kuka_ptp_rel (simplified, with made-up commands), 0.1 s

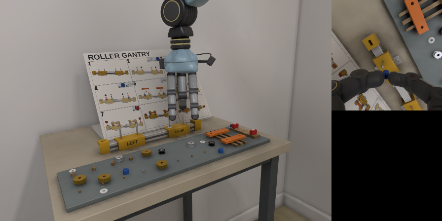R joints 46 56 16 79 -18 48 -122, 700 -465 90, -1 1 -100, -13 99 1, 5, tips 0 -16 158, 30 111 167, 0 12 161, -30 111 168. Torso joints 620. Camera 618 261 272, 18 -95 -26, -98 -17 -5

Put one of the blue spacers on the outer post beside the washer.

PTP_REL {A1 0.09, A2 -0.07, A3 0.01, A4 0.07, A5 0.01, A6 -0.02, A7 -0.08}
GRIP(0.0)
